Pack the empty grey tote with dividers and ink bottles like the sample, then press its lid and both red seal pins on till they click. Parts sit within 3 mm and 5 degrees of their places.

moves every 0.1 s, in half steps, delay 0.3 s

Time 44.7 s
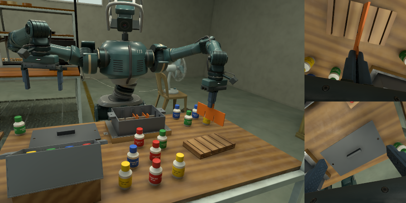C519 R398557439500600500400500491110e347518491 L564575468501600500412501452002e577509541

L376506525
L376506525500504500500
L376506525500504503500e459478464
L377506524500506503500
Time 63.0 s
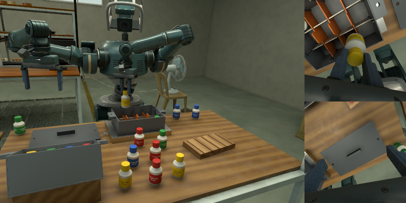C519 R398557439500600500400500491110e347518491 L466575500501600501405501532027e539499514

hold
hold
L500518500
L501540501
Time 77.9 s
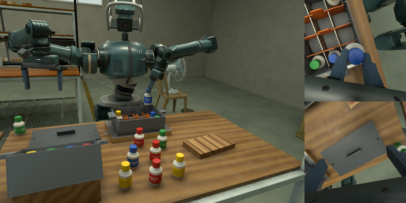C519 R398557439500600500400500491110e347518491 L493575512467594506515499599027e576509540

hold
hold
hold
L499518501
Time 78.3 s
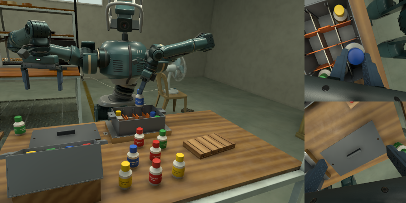C519 R398557439500600500400500491110e347519491 L487575509466594505515500599027e573507536

L500540503
L500562503
L500574500
L500578500
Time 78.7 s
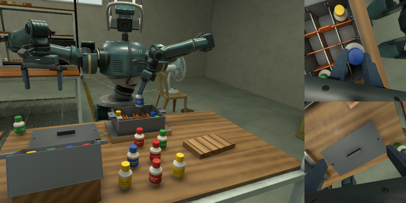C519 R398557439500600500400500491110e347518491 L487576509466594505515500599027e573508535

L500576500e494532476
L500566500e491524478
L501554499
L501534499
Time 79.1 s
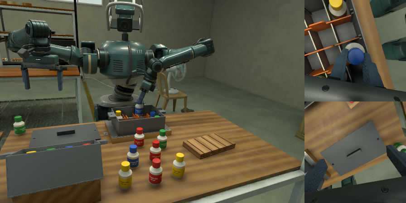C519 R398557439500600500400500491110e347518491 L487593510466594505515500599027e572516529

L500516500500498500510
L500504500500500500506
L500504500500500500500
hold
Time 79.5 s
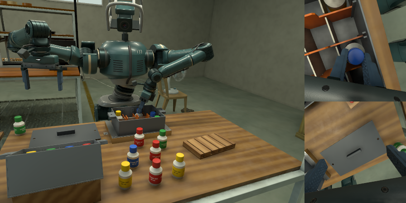C519 R399557439500600500400500491110e347519491 L487603510466594505515500599027e571520527

hold
hold
L500474500
L502448496500498500500
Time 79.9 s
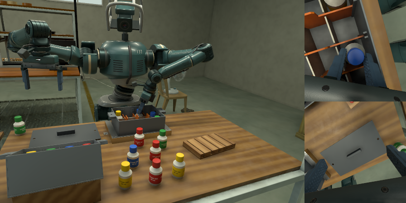C519 R398557439500600500400500491110e347519491 L487604509466594505514500599033e571520527

L511432474500488500500
L520434446499474501503
L535458411500458503500e511484520
L545488387501446504500e504496507
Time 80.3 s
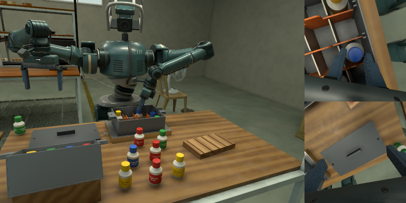C519 R398557439500600500400500491110e347519491 L487597509466594505513500599033e571518528

L550504375498440504500
L551506373498440504503
L551504373498440504500
L551506373497438503500e478504471
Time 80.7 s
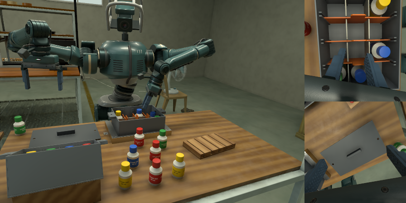C519 R398557439500600500400500491110e347519491 L496590485464593491475500597036e573515532

L553506372496438501500e470500465
L553506372496438501503e465500462
L554506373496438501500
L554506373496438501500
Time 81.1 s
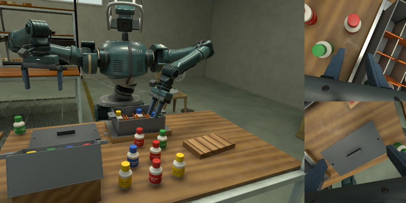C519 R399557439500600500400500491110e347518491 L506590459470592475436500577039e569516527

L554506373496440501500
L553506377496440501503
L549506389494444500500
L545506398494450500500
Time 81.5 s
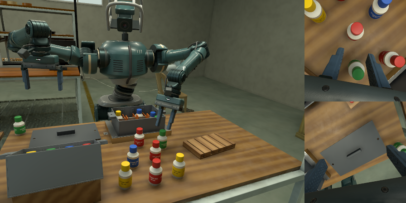C519 R398557439500600500400500491110e347518491 L518591432482591462409500542042e560519517

L540506414496458498500
L531506430496466498500
L517504457497478500500
L505502482499490499500
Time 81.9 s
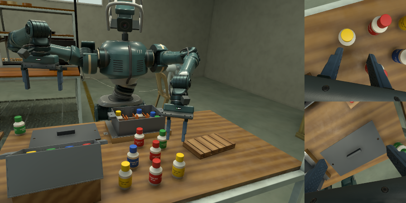C519 R398557439500600500400500491110e347518491 L527592410497590456400500507045e545528507

hold
hold
L500504500
L500520497
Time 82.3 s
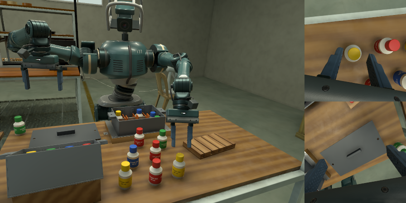C519 R398557439500600500400500491110e347518491 L530592404501589455400500497045e537532503

L500538497500500500495
L497550497
L501548499500500500497
L500534500
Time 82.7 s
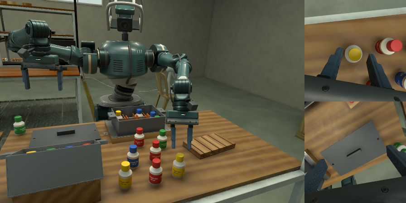C519 R398557439500600500400500491110e347518491 L530596404502589455400500497040e536535503

L500516500500500500485
hold
hold
hold
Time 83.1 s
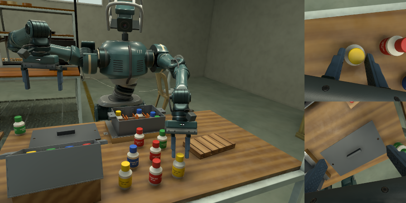C519 R399557439500600500400500491110e347518491 L530603404502589455400500497033e534539502

hold
L500500500500500500494
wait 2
L500476500
L500450500
L501418499
L497400503
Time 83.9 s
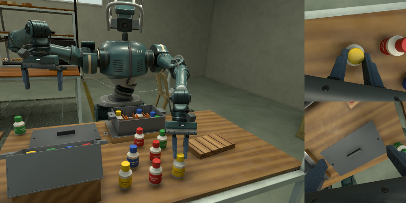C519 R399557439500600500400500491110e347518491 L530602404502589455400500497027e534539502

L494390508
L488396517
L475426537e534422531
L462460557e542422537
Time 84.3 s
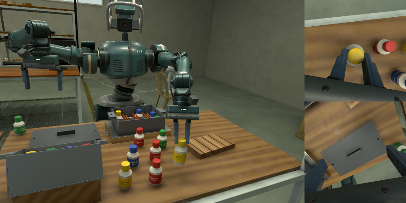C519 R398557439500600500400500491110e347518491 L529586404502589455400501497027e536531503

L453482573500500500500
L444494587
L435502601
L429506606500502500500
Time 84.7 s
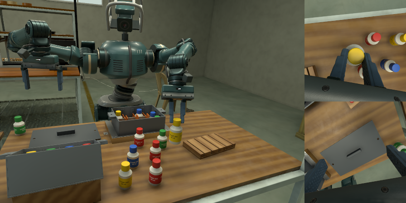C519 R398557439500600500400500491110e347518491 L524572413502589455400501497027e543515509

L428506608
L428506608e489440535
L428506608e478442532
L428506608e471446527
